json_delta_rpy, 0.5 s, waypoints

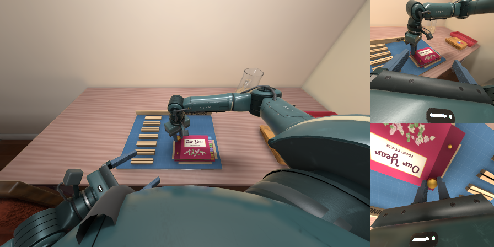R 456 -176 826, 1 0 -100, -17 99 0, 24. L 295 3 983, 32 -93 -20, -95 -33 1, 110. Base. Head -27 46. Camera 101 -36 1331, 62 -31 -72, -45 -89 0

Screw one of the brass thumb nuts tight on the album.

{"right": {"position": {"x": 1.0, "y": 0.0, "z": -0.1}, "rotation": {"roll": 0.4, "pitch": 0.3, "yaw": -63.2}, "grip": 0.17}, "left": {"position": {"x": 0.5, "y": -1.0, "z": -0.1}, "rotation": {"roll": -0.1, "pitch": 0.4, "yaw": 0.5}}, "base": {"forward": -0.4, "left": 0.1, "turn_left": 0.0}, "head": {"pan": 0.1, "tilt": 0.0}}
